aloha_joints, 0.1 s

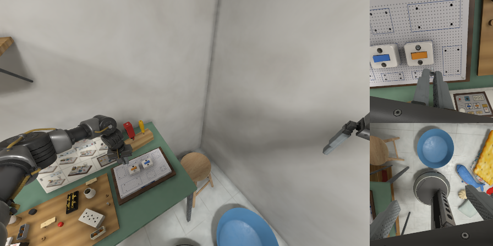R joints 167 60 -135 140 -84 40 -163, 310 -400 545, 0 0 -100, -64 -77 0, 110. L joints 66 36 -87 69 -72 -13 134, 555 342 129, -1 -1 -100, -23 97 0, 8. Torso joints 932. Base. Head 1 43. Camera 133 1 833, 73 1 -69, 1 -100 0
[1.158, 0.628, -1.524, 1.199, -1.263, -0.227, 2.333, 0.07, 2.908, 1.055, -2.354, 2.440, -1.460, 0.702, -2.837, 1.00, 0.932, 0.000, 0.000, 0.000, 0.015, 0.755]

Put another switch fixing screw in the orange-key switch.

[1.135, 0.544, -1.506, 1.063, -1.239, -0.244, 2.438, 0.05, 2.909, 1.054, -2.351, 2.444, -1.458, 0.705, -2.831, 1.00, 0.932, 0.000, 0.000, 0.000, 0.015, 0.755]
